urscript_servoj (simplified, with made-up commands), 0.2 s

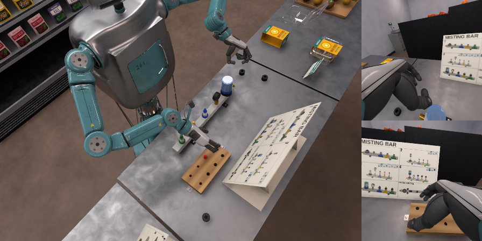R joints 59 36 -80 108 18 -61 113, 517 -61 133, 18 54 -82, 95 -33 -1, 68, tips 15 5 125, 21 88 126, 4 88 126. L joints 38 77 -46 144 30 -76 118, 417 281 232, 34 -39 -86, -76 -65 0, 15, tips 17 -26 106, 17 -68 108, 7 -44 74. Torso joints 400. Base. Camera 775 -449 1049, -39 35 -85, 76 64 -9
right: servoj([1.0290, 0.6352, -1.3877, 1.8928, 0.3144, -1.0615, 1.9755])
right: rq_move(75)
right: set_thumb([0.015, 0.005, 0.125])
right: set_index([0.021, 0.088, 0.126])
right: set_middle([0.004, 0.088, 0.126])
left: servoj([0.6565, 1.3518, -0.8016, 2.5119, 0.5283, -1.3216, 2.0626])
left: rq_move(214)
left: set_thumb([0.017, -0.026, 0.106])
left: set_index([0.017, -0.068, 0.108])
left: set_middle([0.007, -0.044, 0.074])
set_torso([0.400])
set_base([0.000, 0.000, 0.0000])

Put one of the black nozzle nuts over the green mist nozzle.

right: servoj([1.0069, 0.7032, -1.3599, 1.8555, 0.2965, -1.0467, 2.0250])
right: rq_move(74)
right: set_index([0.021, 0.088, 0.125])
right: set_middle([0.004, 0.089, 0.126])
left: servoj([0.6579, 1.3507, -0.8012, 2.5118, 0.5300, -1.3237, 2.0615])
